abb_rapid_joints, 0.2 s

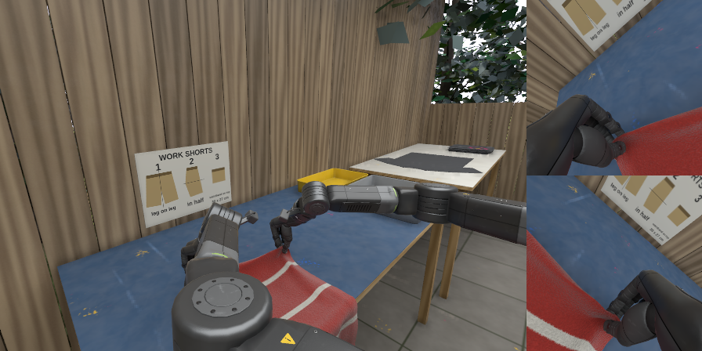R joints 92 25 -83 72 52 -66 52, 695 -123 58, 5 0 -100, 100 0 5, 2, tips 13 33 125, 19 49 125, 4 50 126, -13 47 122, -28 49 109. L joints 99 17 -95 54 65 -56 47, 741 115 64, 6 0 -100, -100 0 -6, 1, tips 15 -36 125, 23 -53 126, 3 -49 127, -13 -47 121, -27 -49 109. Torso joints 197. Base. Camera 190 406 491, 71 -65 -26, -68 -73 -3
T_ROB_R: MoveAbsJ [91.5,24.8,-82.5,71.5,52.2,-65.5,52.3], vmax, fine, tool0;
T_ROB_R: g_MoveTo 1.7;
T_ROB_R: Set_thumb [12.6,32.5,124.8];
T_ROB_R: Set_index [18.7,48.7,124.9];
T_ROB_R: Set_middle [3.7,49.8,126.0];
T_ROB_R: Set_ring [-13.0,46.6,121.8];
T_ROB_R: Set_little [-27.7,48.8,109.0];
T_ROB_L: MoveAbsJ [98.8,16.7,-95.1,54.1,65.0,-55.6,47.0], vmax, fine, tool0;
T_ROB_L: g_MoveTo 0.7;
T_ROB_L: Set_thumb [15.4,-35.7,125.0];
T_ROB_L: Set_index [22.6,-53.4,126.3];
T_ROB_L: Set_middle [2.5,-49.4,126.7];
T_ROB_L: Set_ring [-12.8,-47.3,121.2];
T_ROB_L: Set_little [-27.2,-49.1,109.1];
Set_torso [197.5];
Set_base [0.0,0.0,0.0];

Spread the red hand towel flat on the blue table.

T_ROB_R: MoveAbsJ [91.6,24.9,-82.5,71.9,52.2,-65.7,52.4], vmax, fine, tool0;
T_ROB_R: g_MoveTo 0.0;
T_ROB_R: Set_thumb [17.9,58.9,114.9];
T_ROB_R: Set_index [19.5,34.8,118.8];
T_ROB_R: Set_middle [4.4,42.7,121.9];
T_ROB_R: Set_ring [-13.0,47.2,121.7];
T_ROB_R: Set_little [-28.0,48.8,108.7];
T_ROB_L: MoveAbsJ [98.9,16.9,-95.2,54.5,64.9,-55.7,47.3], vmax, fine, tool0;
T_ROB_L: g_MoveTo 0.0;
T_ROB_L: Set_thumb [17.3,-57.4,116.9];
T_ROB_L: Set_index [20.3,-40.7,121.2];
T_ROB_L: Set_middle [4.5,-41.4,122.9];
T_ROB_L: Set_ring [-12.8,-47.1,121.1];
T_ROB_L: Set_little [-27.1,-49.6,109.1];
Set_base [50.3,0.0,0.0];
